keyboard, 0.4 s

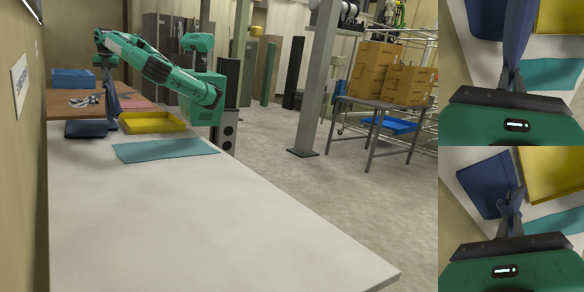R -583 211 1628, 2 100 -5, 95 0 32, 11. L -529 212 1443, -1 100 5, 95 -1 31, 11. Base. Camera 513, 3 32 95, 100 -9 0

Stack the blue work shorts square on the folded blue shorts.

R> x5 L> x5 B 5 -11 -0.1
